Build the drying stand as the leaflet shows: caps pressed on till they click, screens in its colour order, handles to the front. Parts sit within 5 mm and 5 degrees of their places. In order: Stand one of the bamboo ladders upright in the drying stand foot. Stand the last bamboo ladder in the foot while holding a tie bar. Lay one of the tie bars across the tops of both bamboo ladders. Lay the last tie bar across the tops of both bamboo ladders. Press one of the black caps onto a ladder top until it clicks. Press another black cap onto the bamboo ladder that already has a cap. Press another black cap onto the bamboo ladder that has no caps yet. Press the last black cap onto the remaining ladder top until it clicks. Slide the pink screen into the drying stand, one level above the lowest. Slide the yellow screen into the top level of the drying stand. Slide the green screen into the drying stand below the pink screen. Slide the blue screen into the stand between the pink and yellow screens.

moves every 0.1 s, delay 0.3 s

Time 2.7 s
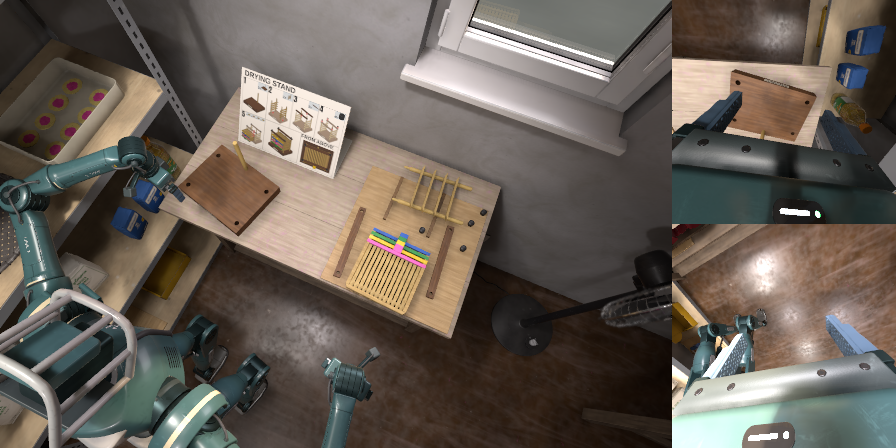C569 R508778246501600500582499443110e484731175 L373766381500600500417500556110e303723354

hold
R501490499500501500500 L507497501499500502500
R502475498500502500500 L518492502497499506500
R504460497499502500500e501492504 L529489494493498508500
R504450496499502500500 L536489482489497507500
R502445498 L535492471487496504500
R499444501500499500500 L530496466487495502500
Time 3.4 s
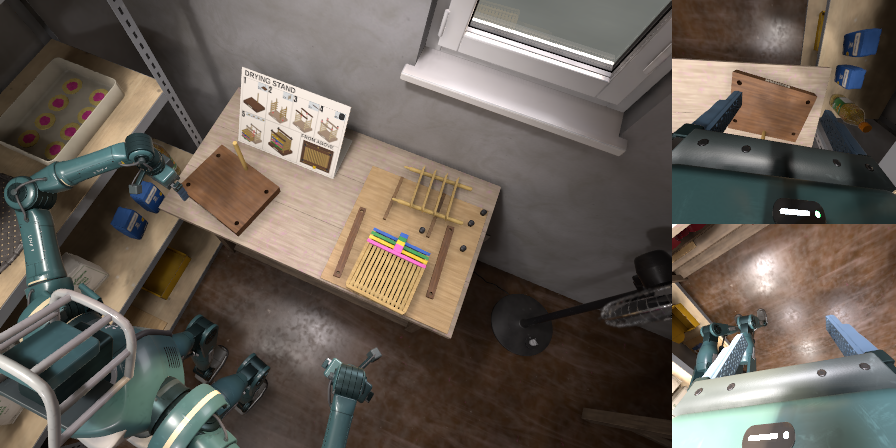C569 R509769245501600500581499441110e485730176 L379764381494600495416497555110e313720356

R497452503501498500500 L522499468489496500500
R497462504501498500500 L516500474492497499500
R498477502 L510501484495498499500e504500500
R499490501 L504500493e502497499
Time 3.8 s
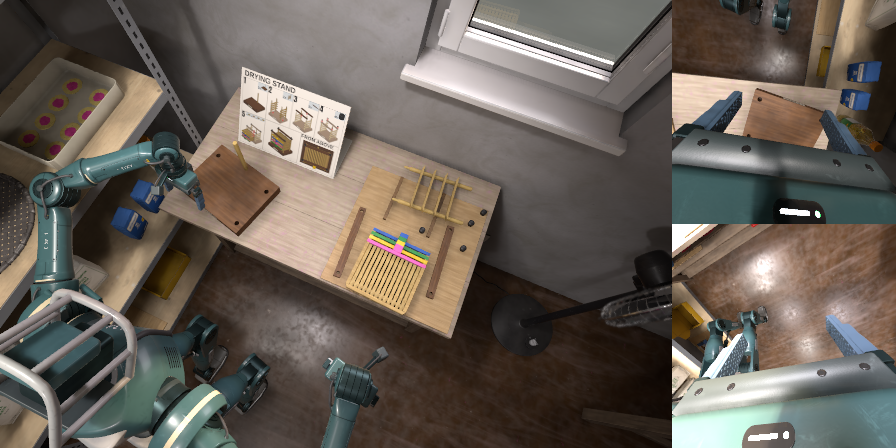C569 R508747245501600500581499442110e481715179 L392761368491597477413503550110e326720357

hold
L500500500
hold
hold
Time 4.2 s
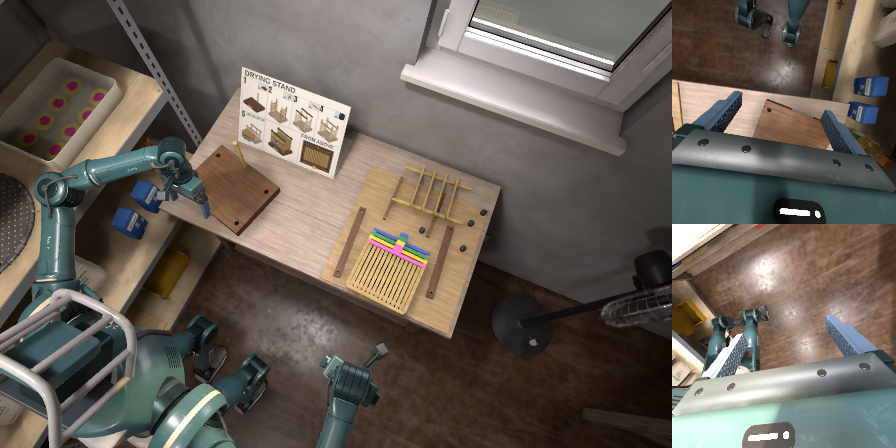C569 R508741246501600500582499443110e480710180 L394762364492596473413506548110e327719357

hold
R501501499
hold
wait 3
R499501501500500501500
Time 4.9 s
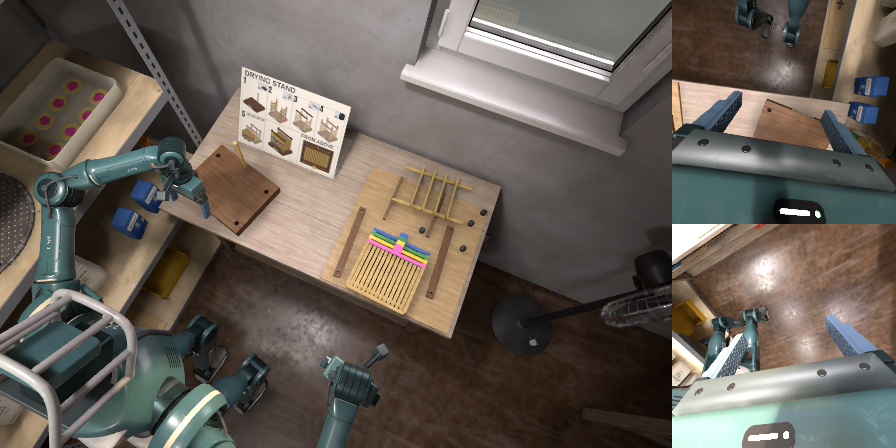C569 R508741246501600500582499443110e480711180 L394762364492596473413506548110e327719357

R497503502501501503500
R494506505503503505500
R490509507505505508500e502506497
R486511509506506511500e502507497
R483512511507508514500e504511497
R479512514508509518500e505514497
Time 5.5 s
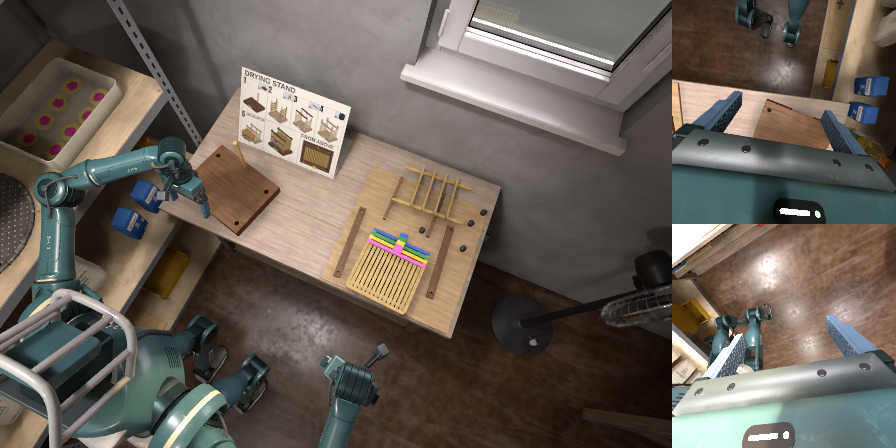C569 R506743247496600503580505440110e481712180 L394762364492596473413506548110e327719357

R476511517508511521500e506516497
R472509519508513525500e506519497
R469506520507514529500e507522497
R467501521506515532500e506524496
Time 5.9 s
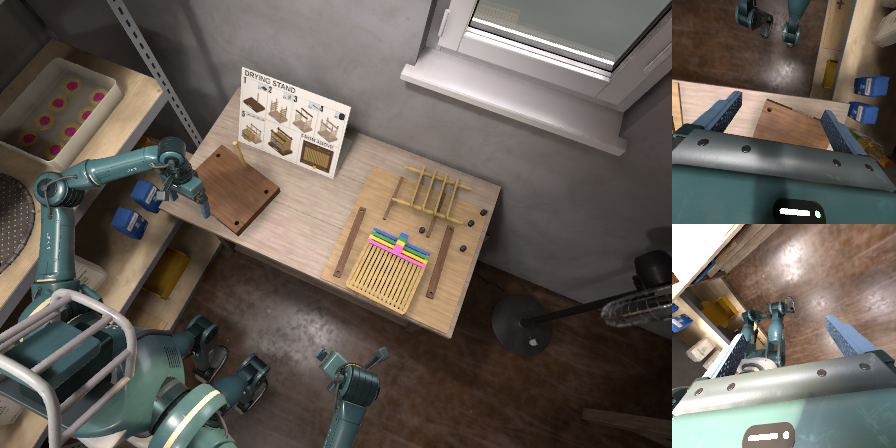C569 R499748252475596515569529433110e482717178 L394762364492596473413506548110e327719357

R467496523505516536500e507526498
R468490524503516540500e507529499
R470482524500515544500e507529501
R475476522497513548500
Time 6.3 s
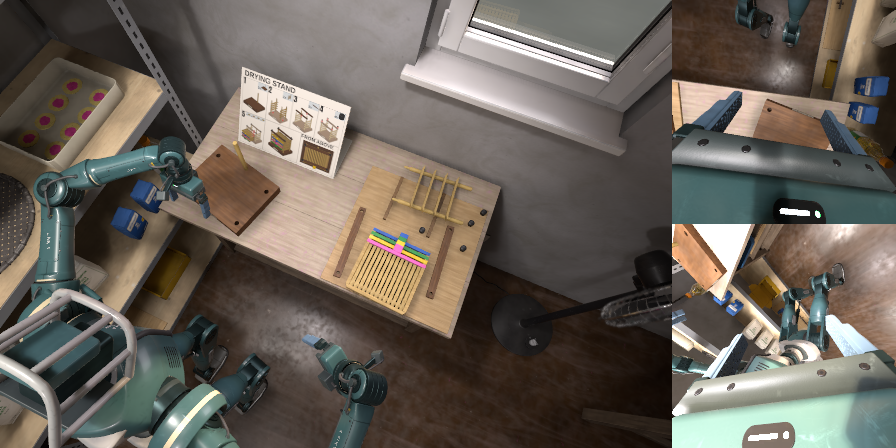C569 R486749260443576532535558426110e485727177 L394762364492596473413506548110e327719357

R482472521494511552500
R492469521491509555500
R504473522488506559500e505538507
R521486525485503564500e504543511
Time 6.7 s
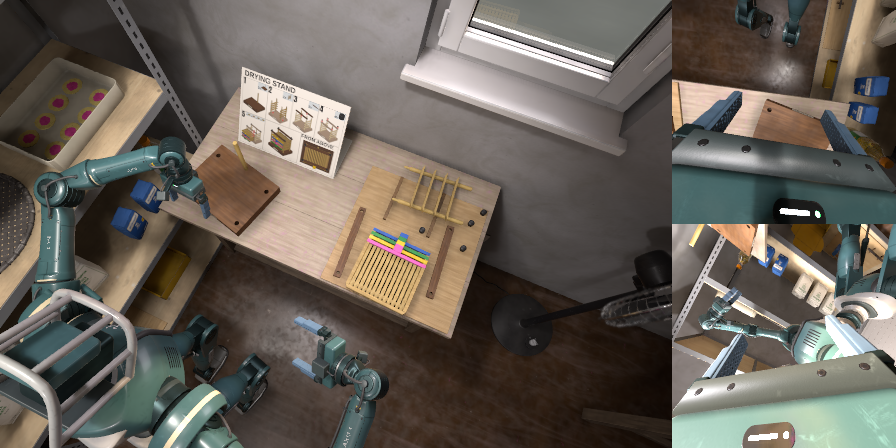C569 R474742270416529546479561424110e488739178 L394762364492596473413506548110e327719357

R539511529483503565500e502546514
R549542532482503560500e499545514
R547568532481504555500e497542515
R539584532481504551500e494542516
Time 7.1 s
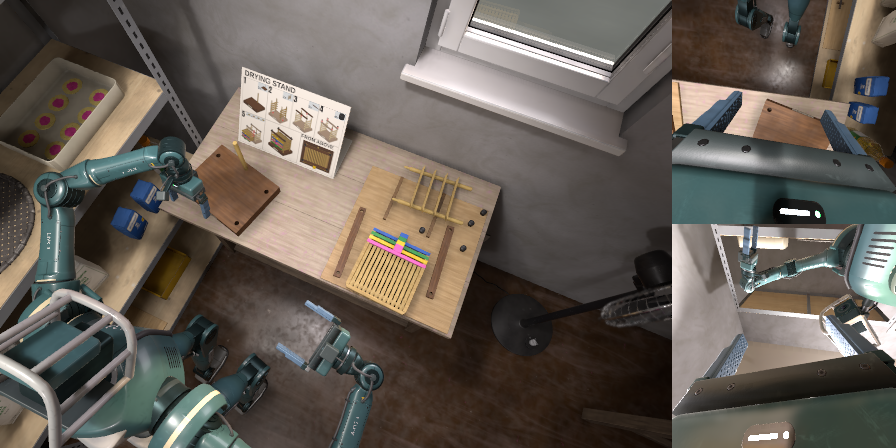C569 R478733279423465554441507420110e490757182 L394762364492596473413506548110e327719357

R529596530480503549500e492540516
R522605529479503549500e490538518
R518613529477504549500e489536520
R515617527476506548500e488534523
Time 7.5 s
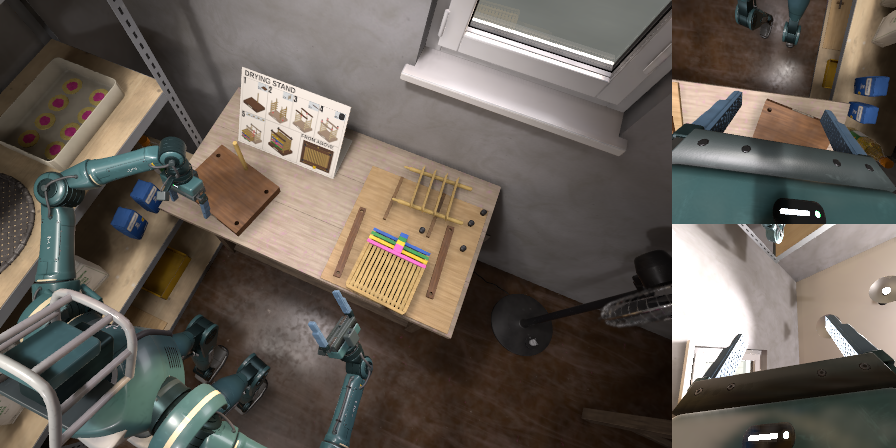C569 R497762293467437571458443430110e487774189 L394762364492596473413506548110e327719357

R510619523476507547500e488531525
R503619517476507545500e488527527
R494615511476507541500e488524528
R485610505477507538500e488521528
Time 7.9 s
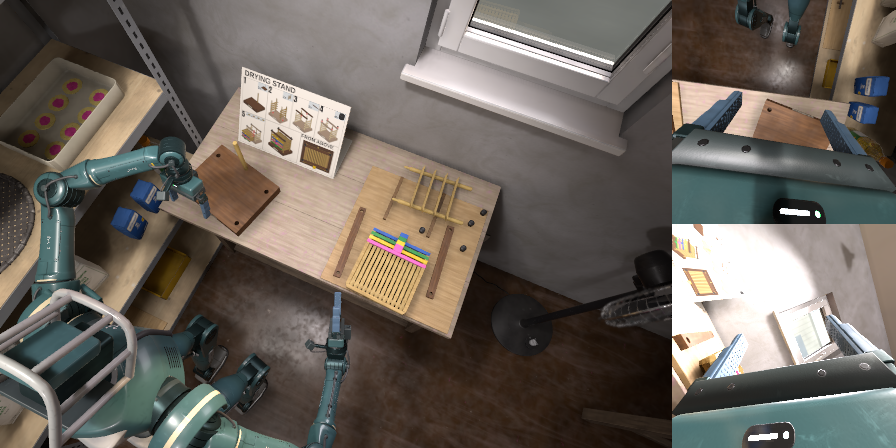C569 R505809304512456589509411455110e482789199 L394762364492596473413506548110e327719357

R478601500478507534500e488519527
R475591497479507530500e488516526
R474580493481506527500e488513525
R474569492483506523500e489511525
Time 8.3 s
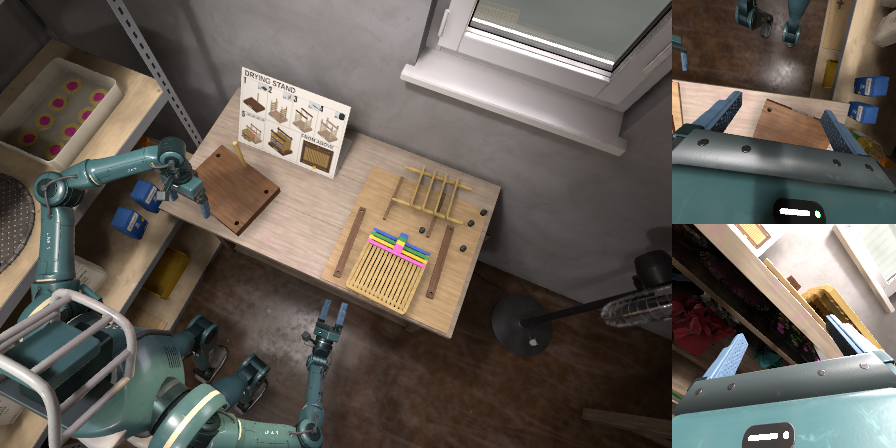C569 R501856309534500594557420479110e477799211 L394762364492596473413506548110e327719357

R476559490485506520500e489509523
R479549491486506517500e490507521
R482541491488506515500e490506519
R485533493490505512500e492505517
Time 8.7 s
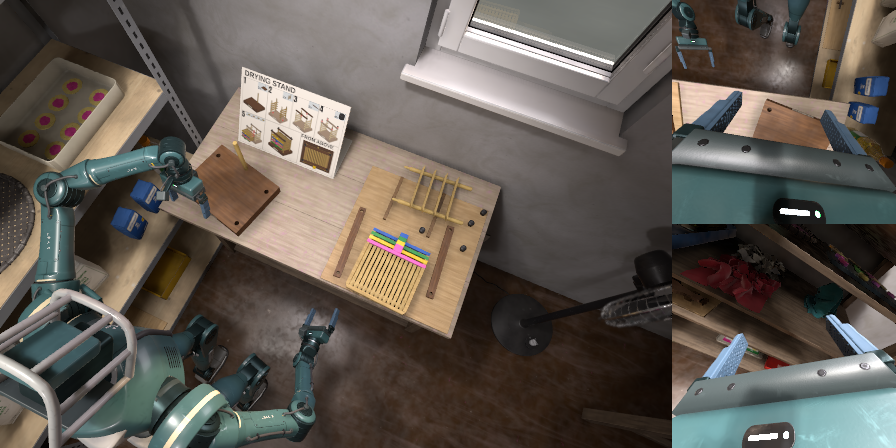C569 R491888306535536586581443491110e472804222 L394762364492596473413506548110e327719357

R488527494491504510500e493504515
R491520496493504507500e494503512
R493515497495503505500e495502510
R495512497496502504500e496501508
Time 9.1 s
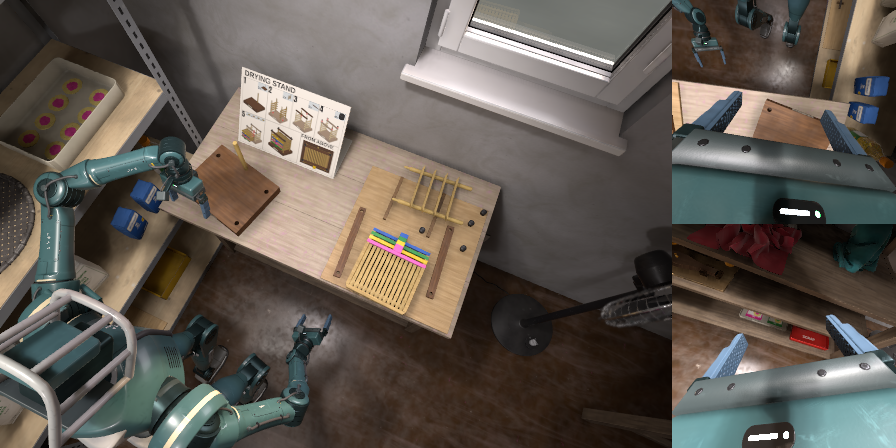C569 R484903303533554578590458492110e469806227 L394762364492596473413506548110e327719357

R497507499497502503500e497500505
hold
R499501500
hold
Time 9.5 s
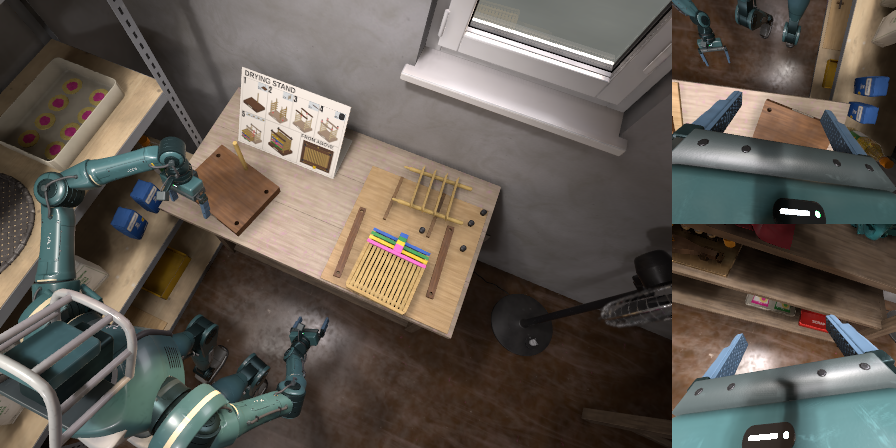C569 R481910302531563571593465490110e466807232 L394762364492596473413506548110e327719357

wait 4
R500499500
hold
hold
hold
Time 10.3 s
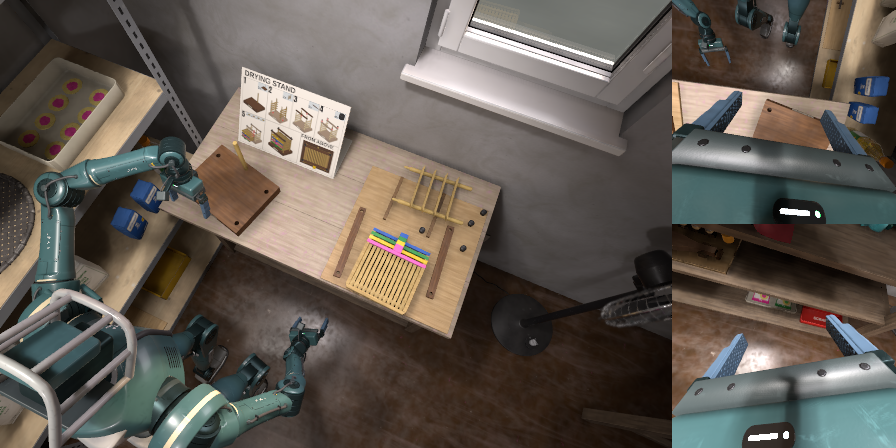C569 R480910302531564570593466490110e466807232 L394762364492596473413506548110e327719357

R495505488498500502500
R489510474495501504500
R485515462493502505500
R483517457492502505500
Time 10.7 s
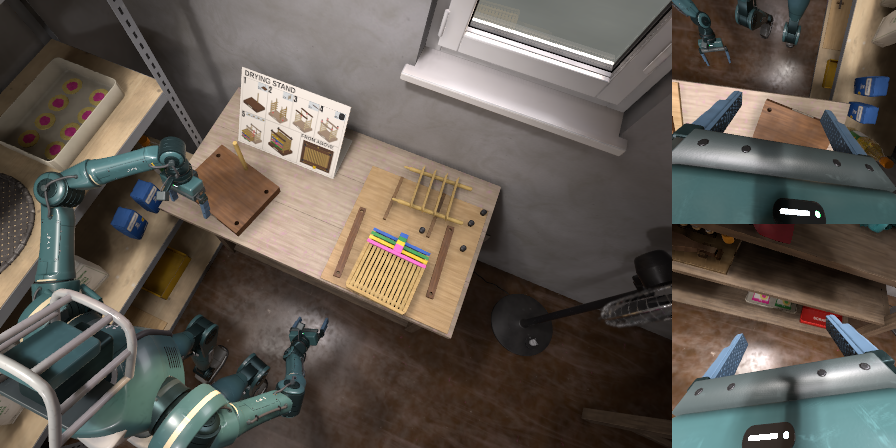C569 R480911300530565570594467490110e467807232 L394762364492596473413506548110e327719357

R482517453492502506500e503500483
R481516452491503506500e503499484
R483515453491503506500e501500485
R483515456492502506500e499501485
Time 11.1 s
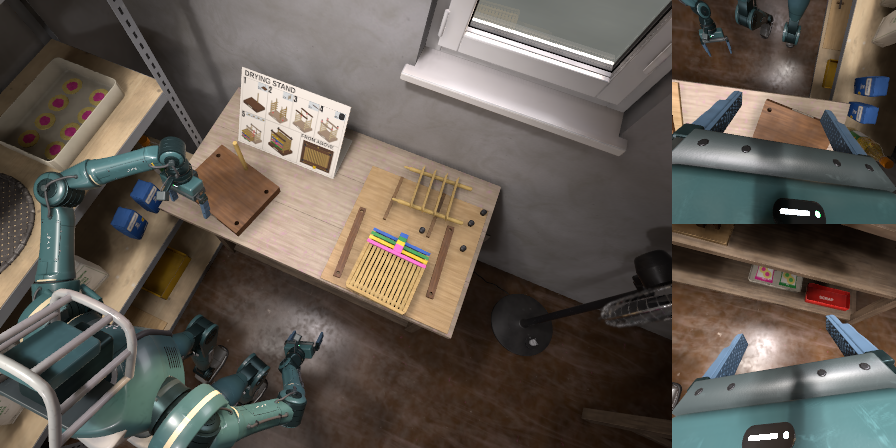C569 R473917283527574561596473491110e468807224 L394762364492596473413506548110e327719357

R487511465493502504500
R489508474495501503500
R495504486497501502500
hold
